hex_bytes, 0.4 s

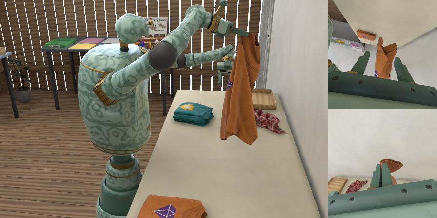R 315 280 1381, 94 35 8, 9 -1 -100, 2. L 309 593 1688, -14 55 -83, 99 1 -17, 60. Base. Camera 919, -1 40 92, 100 3 0

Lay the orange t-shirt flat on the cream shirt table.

8177E0701A1380D731FFF88E78E91D80760C7F373C800800800
